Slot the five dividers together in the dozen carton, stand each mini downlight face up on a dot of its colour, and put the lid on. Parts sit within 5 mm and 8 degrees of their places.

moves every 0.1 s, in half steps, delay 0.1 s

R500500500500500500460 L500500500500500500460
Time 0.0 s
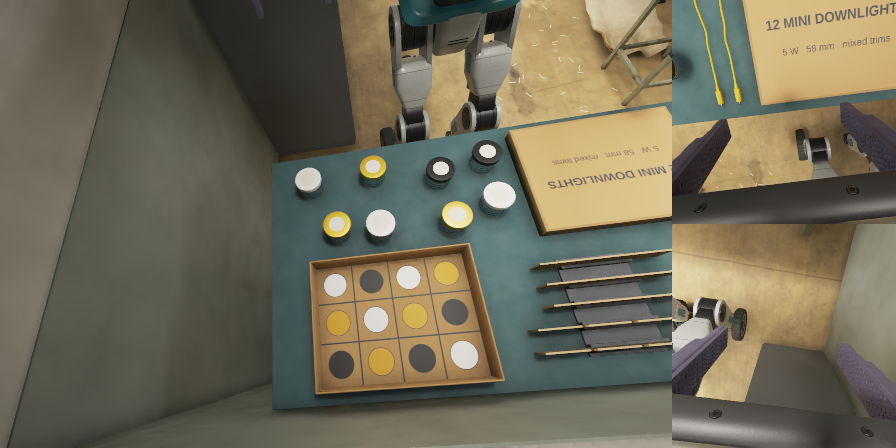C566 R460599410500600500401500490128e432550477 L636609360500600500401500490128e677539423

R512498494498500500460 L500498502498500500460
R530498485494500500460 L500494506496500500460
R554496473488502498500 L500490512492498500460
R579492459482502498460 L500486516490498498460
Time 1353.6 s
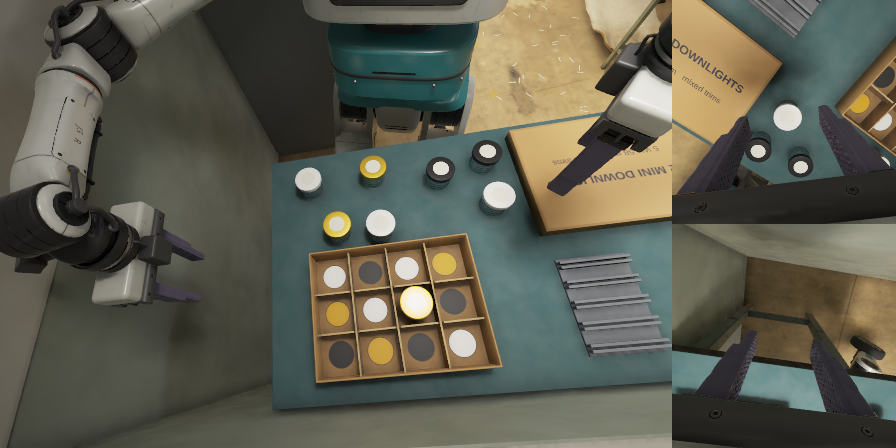C566 R416625279500600500491500600063e398566352 L566606310500600500436500423080e635546340

L500502502
L494516506
L486532510
L478552516
L470570525
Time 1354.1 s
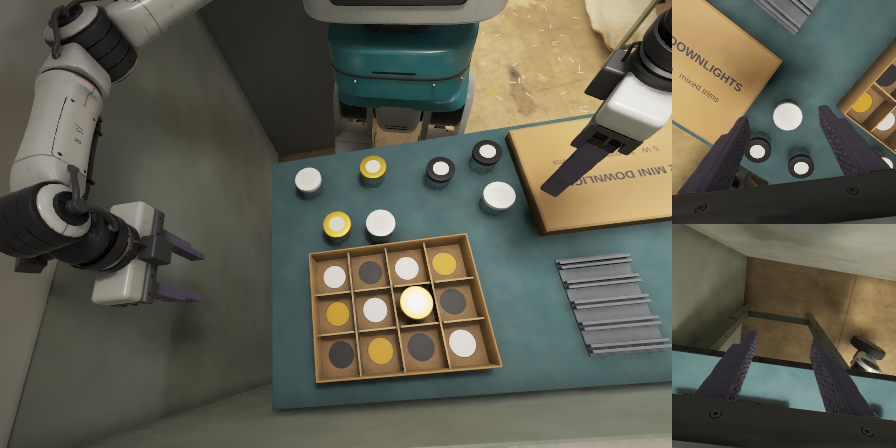C566 R416625279500600500491500600063e398566352 L565609311500600500436500423080e634546340

L466584529498500500500e482504472
L467592531e477504466
L470586525e477510464
L478574518e475514466
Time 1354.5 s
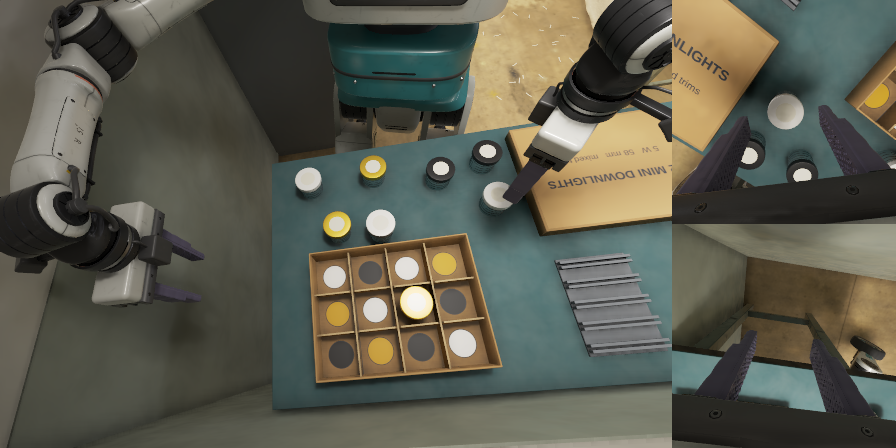C566 R416625279500600500491500600063e398566351 L558627317501600499436500423080e630547333

L488556510e482514476
L494538504e492514486
L498520500e496508494
hold
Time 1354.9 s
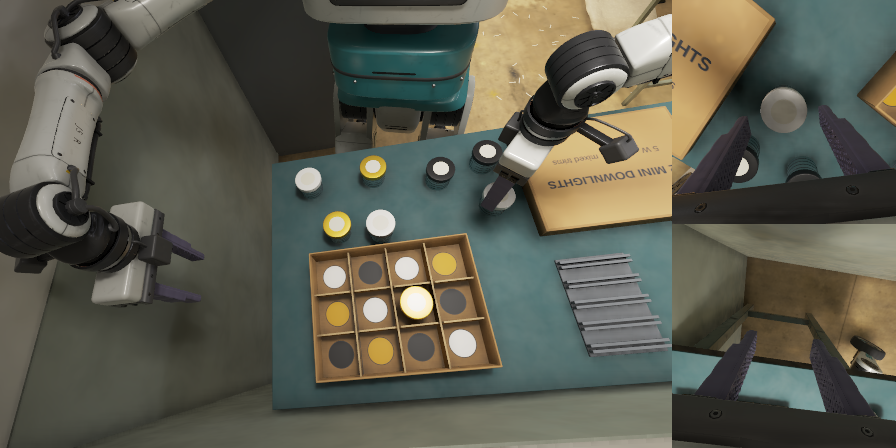C566 R416625279500600500491500600063e398566351 L555640320501600499436500423080e626550327

hold
hold
L506484496
L512466492
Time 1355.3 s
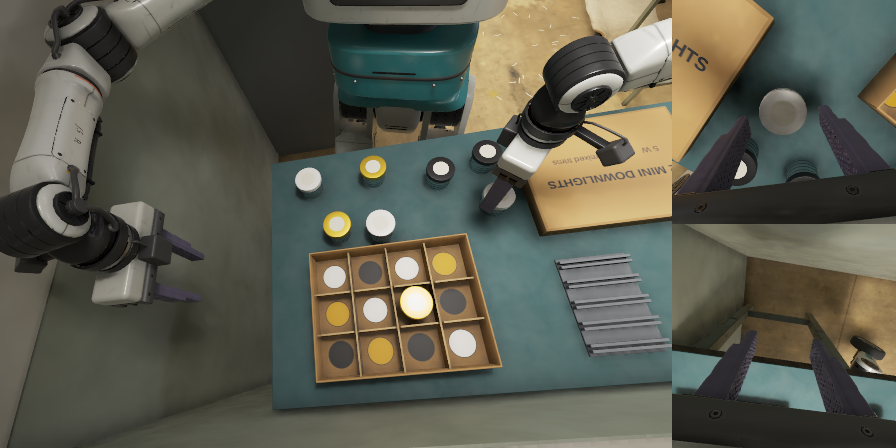C566 R416625279500600500491500600063e398566352 L555640320500600499436500423080e626550327

L518446486
L524430482
L528414476
L532406473e521484536
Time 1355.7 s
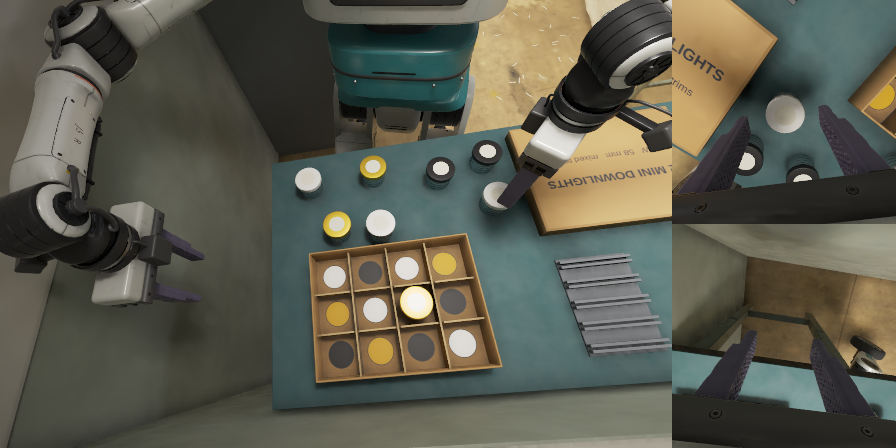C566 R416625279500600500491500600063e398566352 L559627316500600499436499423080e631549333

L530412475e514484528
L526426480e508486520
L518446486
L512464490
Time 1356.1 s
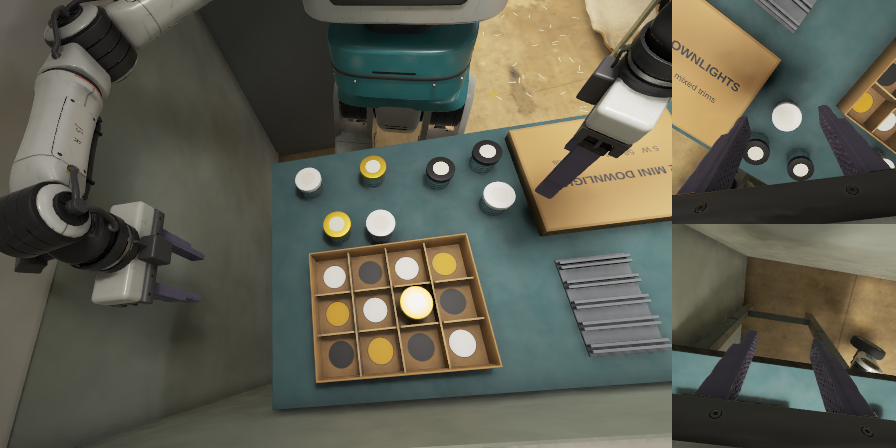C566 R416625279500600500491500600063e398566352 L565609311500600499436499423080e635546340

L506482494
hold
L500500500
hold
L500504502
